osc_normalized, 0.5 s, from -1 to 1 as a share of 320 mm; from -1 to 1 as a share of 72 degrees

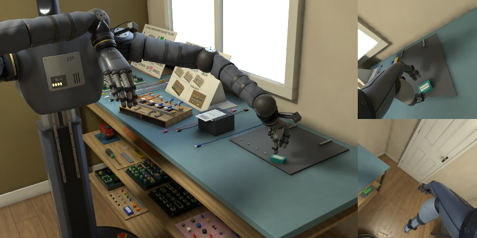R 435 73 1168, 0 0 -100, 100 0 0, 96, tips 15 -12 123, 21 106 124, 4 106 125, -13 107 122, -28 104 102. L 511 614 867, -1 0 -100, 36 -93 0, 42, tips 15 -18 124, 23 -74 125, 7 -75 125, -10 -41 66, -21 -39 60. Base. Camera 1423 -330 1544, -79 46 -40, 52 85 -5

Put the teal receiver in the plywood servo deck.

[0.000, 0.000, 0.000, 0.000, 0.000, 0.000, -1.00, 0.000, 0.000, 0.000, 0.000, 0.000, 0.000, 0.000, 0.000, 0.000, 0.000, 0.000, 0.000, 0.000, 0.000, 0.000, 0.002, 0.001, -0.021, 0.000, -0.001, 0.003, 0.19, 0.000, -0.002, 0.000, 0.003, -0.001, 0.000, 0.000, 0.000, 0.000, 0.000, 0.004, 0.000, 0.000, 0.000, 0.000, 0.000, 0.000, 0.000]
